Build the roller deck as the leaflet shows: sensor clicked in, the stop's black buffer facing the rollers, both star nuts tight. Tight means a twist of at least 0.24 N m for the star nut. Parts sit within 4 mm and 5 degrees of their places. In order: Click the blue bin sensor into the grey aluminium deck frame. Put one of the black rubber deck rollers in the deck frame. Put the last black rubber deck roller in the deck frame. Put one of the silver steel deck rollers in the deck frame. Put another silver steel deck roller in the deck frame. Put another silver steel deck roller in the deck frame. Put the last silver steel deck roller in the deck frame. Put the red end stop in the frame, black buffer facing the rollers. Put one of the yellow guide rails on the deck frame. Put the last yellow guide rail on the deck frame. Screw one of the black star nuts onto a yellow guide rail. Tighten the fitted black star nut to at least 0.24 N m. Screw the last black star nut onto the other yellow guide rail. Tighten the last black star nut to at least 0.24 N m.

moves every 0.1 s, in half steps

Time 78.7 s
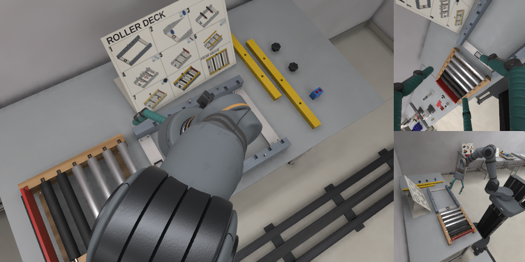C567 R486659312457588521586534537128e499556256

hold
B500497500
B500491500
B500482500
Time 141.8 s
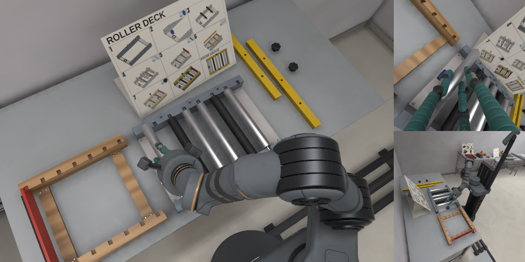C567 R488703323467578553460437567036e546599282

R549506529
R529512516
R513516506
R502514502
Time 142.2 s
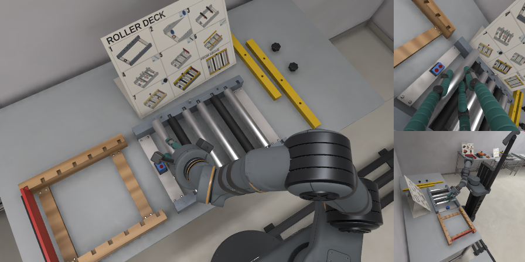C567 R494706326467578553460437567036e551599284

R500508500
hold
hold
R500516500
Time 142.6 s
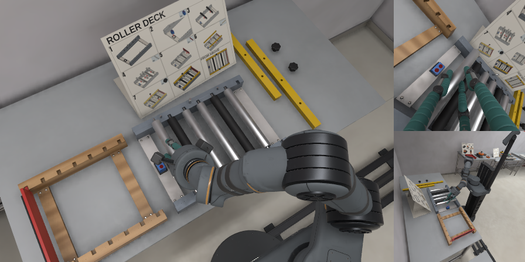C567 R493707326467578553460437567036e550600284

R500534500
R500532500
R500522500e498522498
R502516498
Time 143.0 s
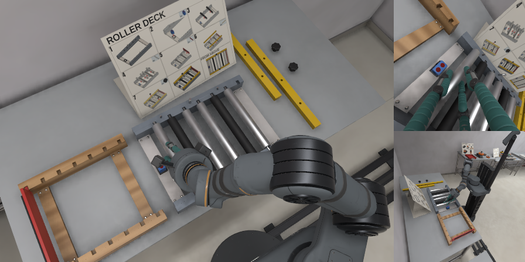C567 R493714326468578554460437567036e547605284

R502512498
R500508500
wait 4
R500498500500500500510
R500498500500500500507
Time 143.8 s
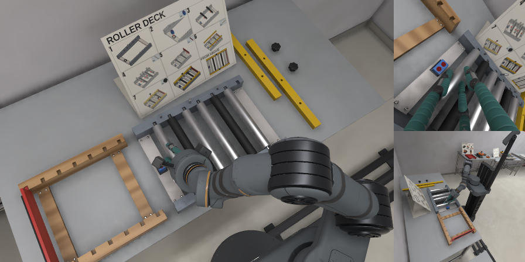C567 R493716326467578553460437567036e547607284

hold
hold
hold
hold
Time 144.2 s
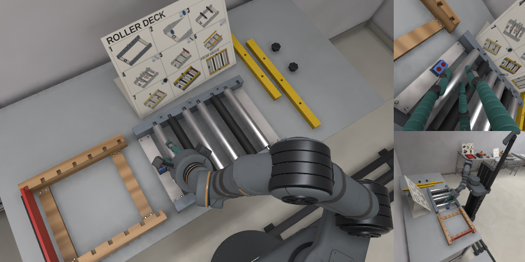C567 R493715326467578553460437567043e547607284

hold
hold
R498472498
R489444494500500500485
R462446475
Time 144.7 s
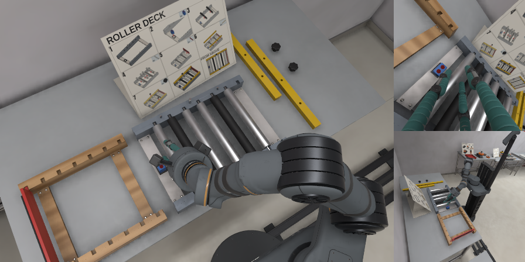C567 R492708325467578553460437567039e549602284

R431460456
R409474447502502500500
R407486445504502501500
R411490444
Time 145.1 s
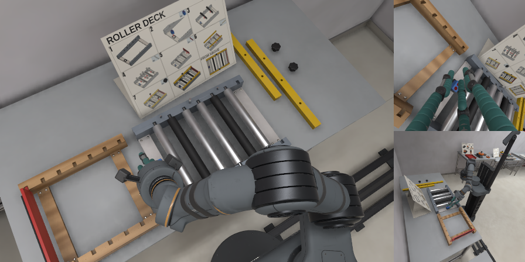C567 R472703313467577554461437567028e537601278

R411488444502500502500
R409490445502498502500
R407492443
R409492443502500502500e436528463
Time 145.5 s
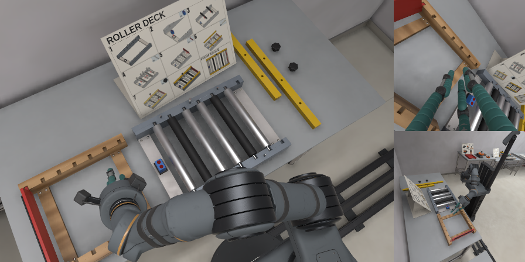C567 R452701300467577555461436566028e522605271

R411490444505500503500e440532460
R409490445e438534461
R409490445
R409492445503498504500
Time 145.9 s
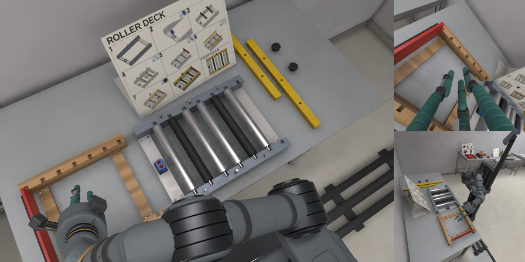C567 R432699288467576556462435565028e508612262

R409492445
R409492445
R411496444503500504500
R416508448
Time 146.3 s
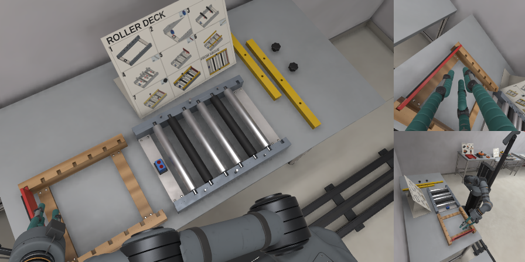C567 R413698275466575557462434565028e492621251

R425522454503498504500e447562457
R454536474
R485542494
R498534502
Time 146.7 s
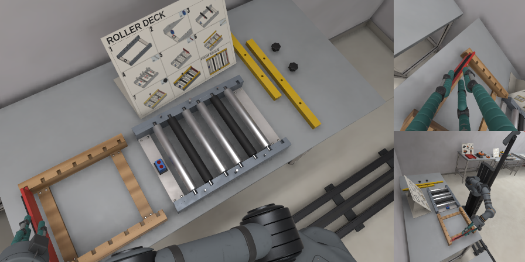C567 R404706270466574558462433564028e483631244

R500522502
R500512500
hold
hold
